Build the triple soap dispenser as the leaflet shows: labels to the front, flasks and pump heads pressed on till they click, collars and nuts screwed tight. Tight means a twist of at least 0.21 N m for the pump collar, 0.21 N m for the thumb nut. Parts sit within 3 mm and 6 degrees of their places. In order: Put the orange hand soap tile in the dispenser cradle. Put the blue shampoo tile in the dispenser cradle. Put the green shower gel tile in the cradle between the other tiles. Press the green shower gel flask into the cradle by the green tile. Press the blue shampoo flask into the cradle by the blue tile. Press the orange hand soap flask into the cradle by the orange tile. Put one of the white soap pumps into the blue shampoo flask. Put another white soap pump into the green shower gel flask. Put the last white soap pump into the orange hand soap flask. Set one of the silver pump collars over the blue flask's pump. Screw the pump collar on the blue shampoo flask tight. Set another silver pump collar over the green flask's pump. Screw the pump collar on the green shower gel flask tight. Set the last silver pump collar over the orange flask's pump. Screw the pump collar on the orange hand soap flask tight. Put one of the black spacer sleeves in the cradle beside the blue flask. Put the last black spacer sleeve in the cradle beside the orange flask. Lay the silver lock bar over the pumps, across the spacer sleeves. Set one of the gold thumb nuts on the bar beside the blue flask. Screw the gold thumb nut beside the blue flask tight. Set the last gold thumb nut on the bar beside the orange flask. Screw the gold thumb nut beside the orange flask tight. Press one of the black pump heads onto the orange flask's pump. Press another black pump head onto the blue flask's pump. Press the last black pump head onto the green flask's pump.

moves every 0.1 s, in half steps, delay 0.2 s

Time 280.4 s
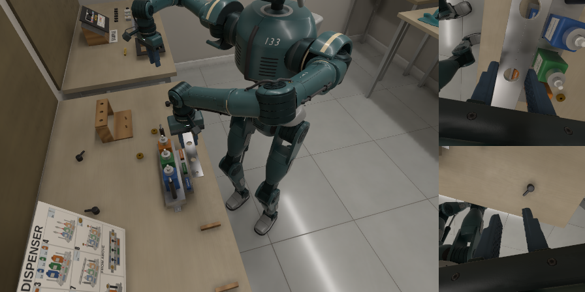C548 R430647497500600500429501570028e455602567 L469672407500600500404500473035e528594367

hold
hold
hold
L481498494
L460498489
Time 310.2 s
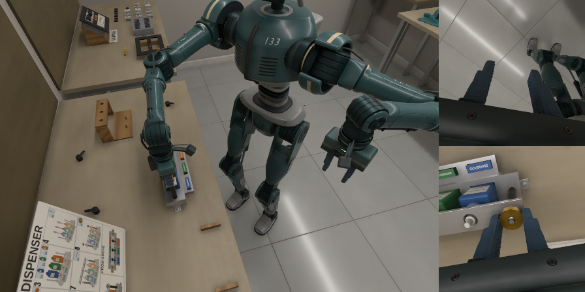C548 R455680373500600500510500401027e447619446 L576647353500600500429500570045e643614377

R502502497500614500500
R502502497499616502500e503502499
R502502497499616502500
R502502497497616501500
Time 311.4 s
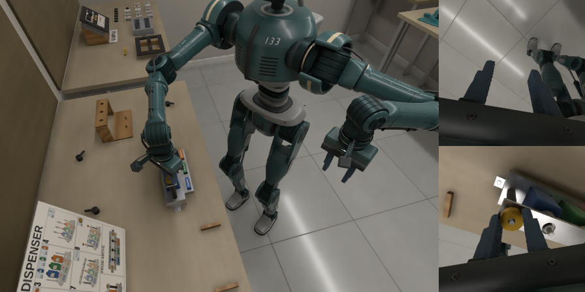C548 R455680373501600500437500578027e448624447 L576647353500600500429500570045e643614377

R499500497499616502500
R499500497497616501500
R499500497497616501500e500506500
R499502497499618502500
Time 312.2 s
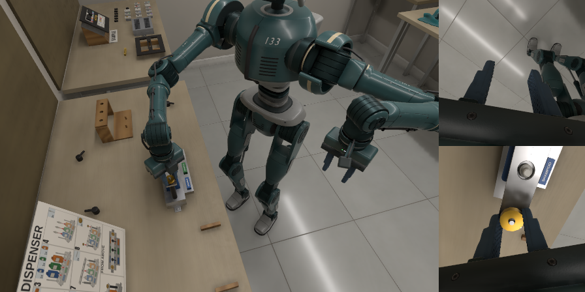C548 R455680372500600500582500557027e449628447 L576647353500600500429500570045e643614377

hold
hold
R498500499497500501510
hold
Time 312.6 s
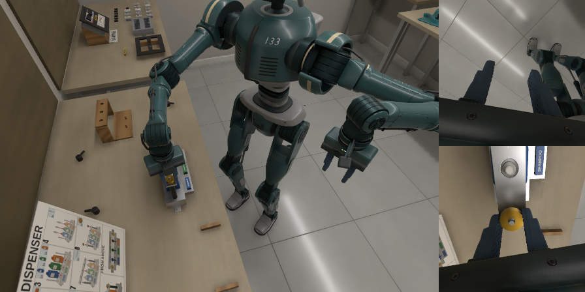C548 R455680372500600500590500543027e450629446 L576647353500600500429500570045e643614377

hold
hold
R500502500500494500500
R500502500500472500500
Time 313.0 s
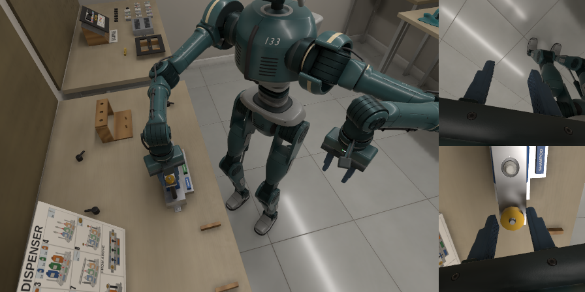C548 R455680372500600499590500543037e449629447 L576647353500600500429500570045e643614377

R502500501501442498500
R500498500501414498500e494482499
R500498500500394500500
R498498499500388500500
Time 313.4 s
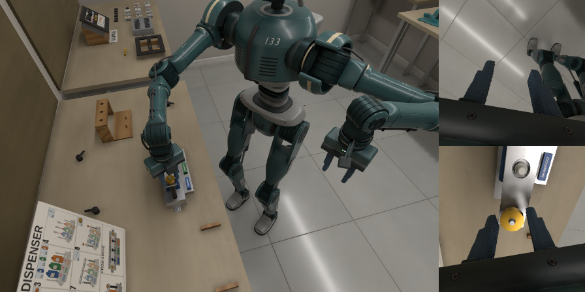C548 R455680372501600500567500574037e449627447 L576647353500600500429500570045e643614377

R500500500500384500500
R501500498500384500500
R500500500501384498500
R500500500501384498500e497486498
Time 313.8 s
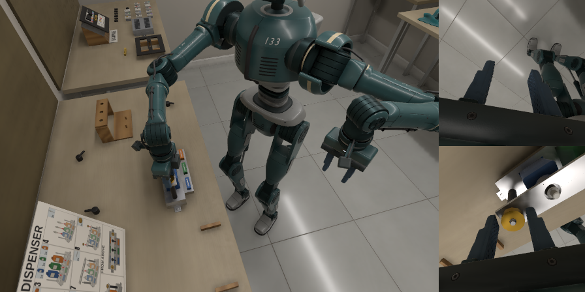C548 R455680372500600499489501599037e448626447 L576647353500600500429500570045e643614377

R500500500500384500500
R500500500500384500500
R500500500501384498500
R500500500501384498500
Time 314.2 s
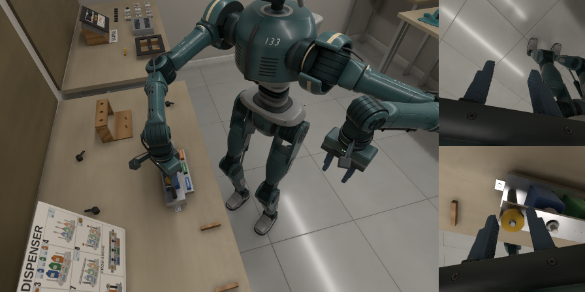C548 R455680372500600500418501557037e447623447 L576647353500600500429500570045e643614377

R500500500500384500500e498490499
R500500500500386500500
R499498502500384500500
R500500500500384500500e497492501
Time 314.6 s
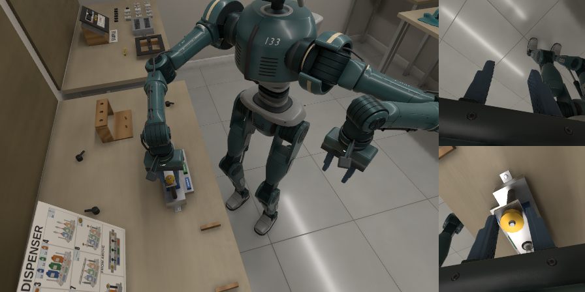C548 R455680372500600500403500475037e447622446 L576647353500600500429500570045e643614377

R500500500500384500500
R500500500501384498500
R500500500501384498500
R500500500500386500500e498492499
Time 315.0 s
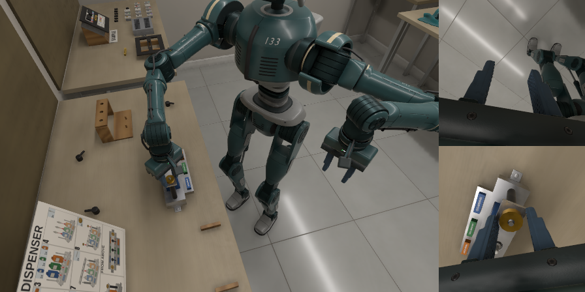C548 R455680372500600500456500410037e447621446 L576647353500600500429500570045e643614377

R500500500500386500500
R500498500500384500500
R498500499500388500500
R498500499500408500500e498490499
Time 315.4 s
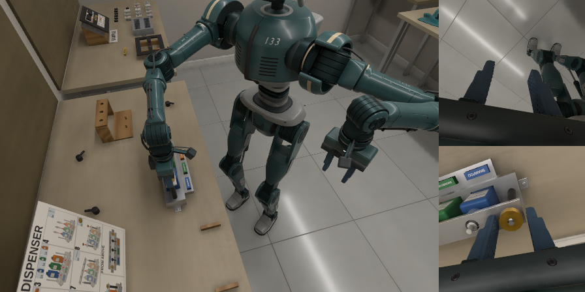C548 R455680372500600500539500408037e447620446 L576647353500600500429500570045e643614377

R500500500500434500500
R500498500500464500500
hold
hold
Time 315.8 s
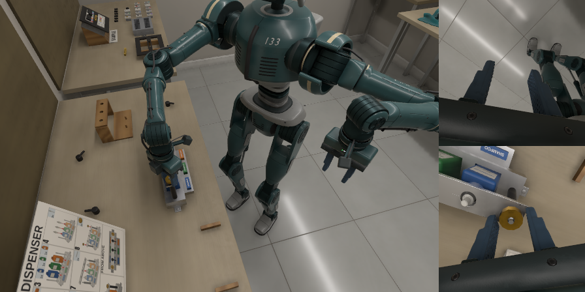C548 R455680372500600499579500439037e446618446 L576647353500600500429500570045e643614377

hold
R500500500500500500488
hold
hold
hold
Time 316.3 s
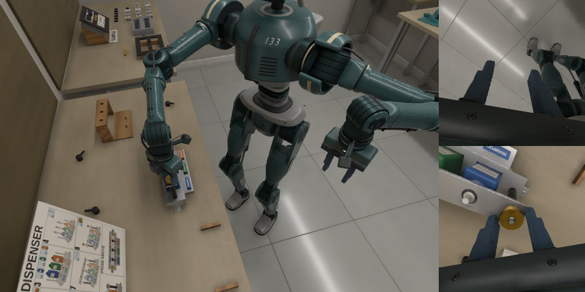C548 R455680372500600499579500439029e446618446 L576647353500600500429500570045e643614377

R500502500500516500500
R502502501500544500500
R502502501500572500500
R502502501500596500500
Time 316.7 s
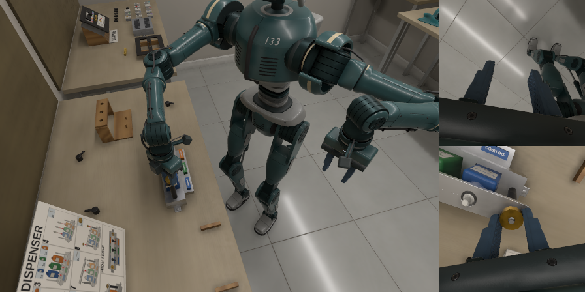C548 R455680372500600500570500428029e446619446 L576647353500600500429500570045e643614377

R502502501500610500500e501502498
R503502499500614500500
R503502499500616500500
R503502499500616500500
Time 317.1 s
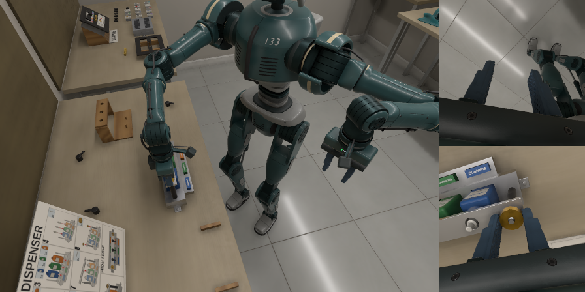C548 R455680373500600500500500400029e447620446 L576647353500600500429500570045e643614377

R504502497499616502500e502504501
R502502497497616501500
R502502497497614501500
R502502497497616501500
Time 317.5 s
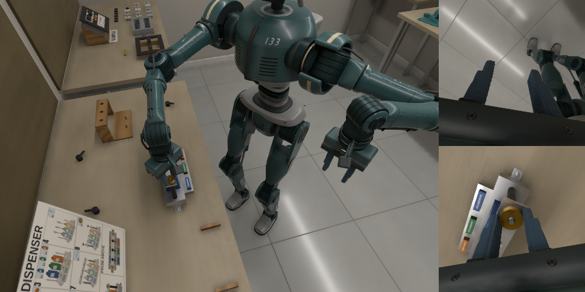C548 R455680373500600500425500434029e447621447 L576647353500600500429500570045e643614377

R500502496499616502500e503504499
R500502496499616502500
R500502496497616501500
R500502496497614501500
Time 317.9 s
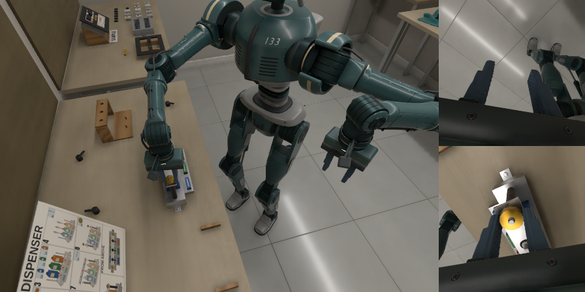C548 R455680373500600501401500514029e447622447 L576647353500600500429500570045e643614377

R498502495499616502500e504506500
R498502495499616502500
R497502496499616502500
R497502496499616502500e502506501
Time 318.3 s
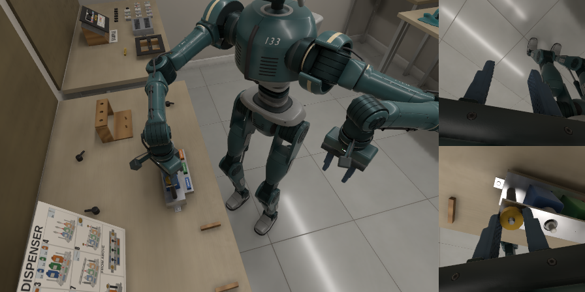C548 R456680373501600500445500584029e448624447 L576647353500600500429500570045e643614377

R497502496499616502500
R497502496499618502500
R497502498499618502500
R498502499499616502500e502508501
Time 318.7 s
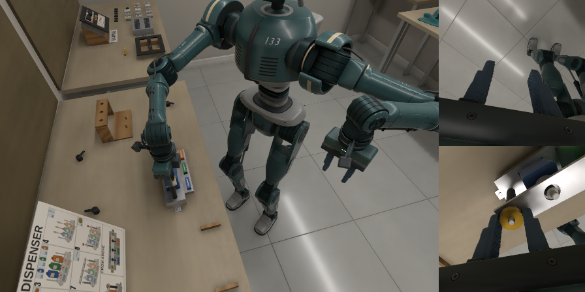C548 R456680372501600500528500596029e449626447 L576647353500600500429500570045e643614377

R498502499499602502500
R498502499499578502500
R498502499499552502500
hold
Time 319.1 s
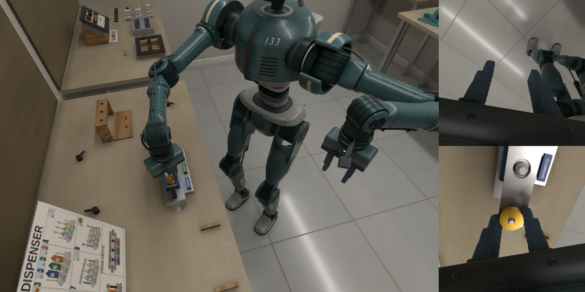C548 R455680372501600500585500552029e449628447 L576647353500600500429500570045e643614377

R500502500500506500500
hold
hold
R500502500500500500510
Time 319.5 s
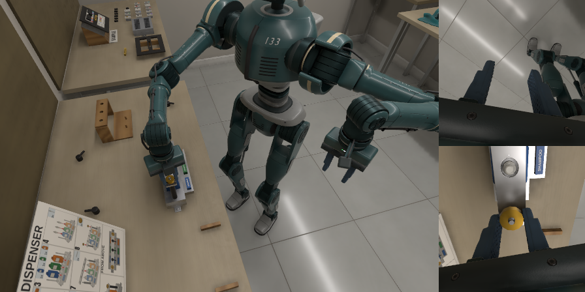C548 R455680372500600500590500543029e449629447 L576647353500600500429500570045e643614377

R500502500500500500509
hold
hold
R500500500500484500500
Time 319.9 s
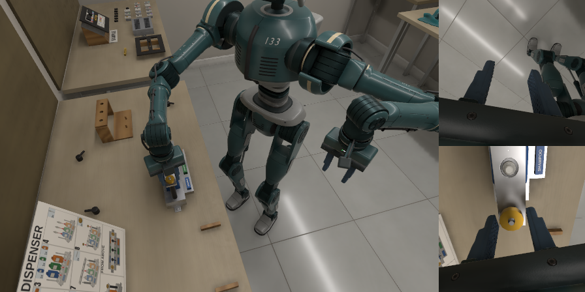C548 R455681372501600500590500543038e449629447 L576647353500600500429500570045e643614377

R500500500500456500500
R500500500500426500500e496490500
R500500500500402500500
R498498499500388500500
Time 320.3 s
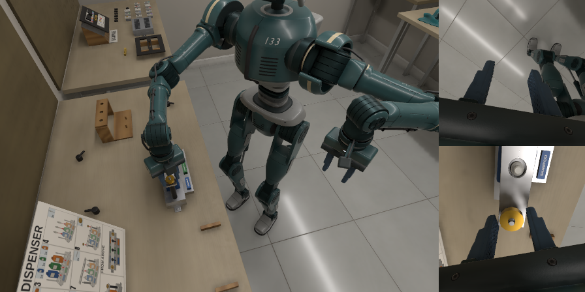C548 R455681372500600500573500568038e449628447 L576647353500600500429500570045e643614377

R500498500500384500500e495486497
R499500502501382498500
R500500500501382498500
R500500500500382500500
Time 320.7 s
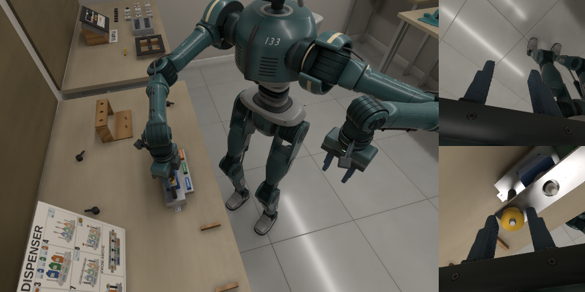C548 R455681372500600500497500600038e448625447 L576647353500600500429500570045e643614377

R500500500500382500500e496488500
R500500500501384498500
R500500500501382498500
R500500500500382500500
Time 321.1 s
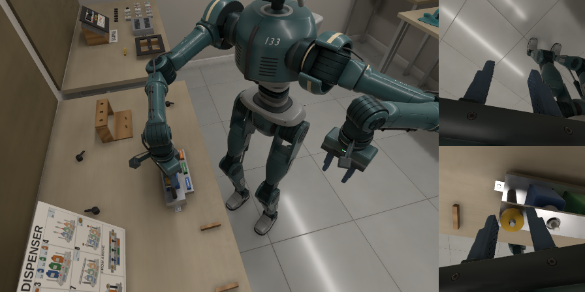C548 R455681372500600500422500562038e447623447 L576647353500600500429500570045e643614377

R500500500500382500500
R500500500501382498500e499488497
R500500500501382498500
R500500500500382500500
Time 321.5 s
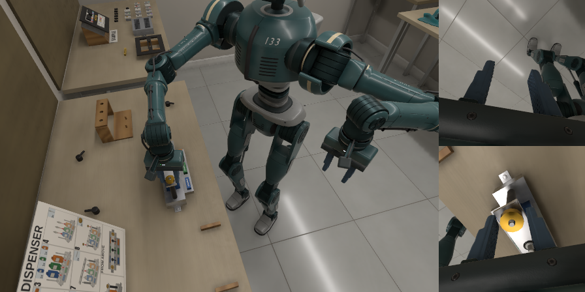C548 R455681372501600500402501480038e447622447 L576647353500600500429500570045e643614377

R500500500500382500500
R498500499500382500500e498490499
R500500500500382500500
R500500500500382500500
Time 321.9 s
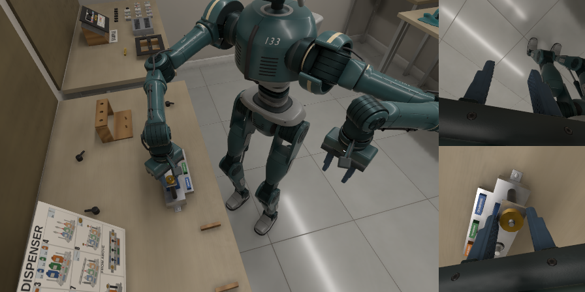C548 R455681372500600500453500412038e447621447 L576647353500600500429500570045e643614377

R500500500501382498500
R500500500501382498500e500494500
R500500500500382500500
R500500500500382500500
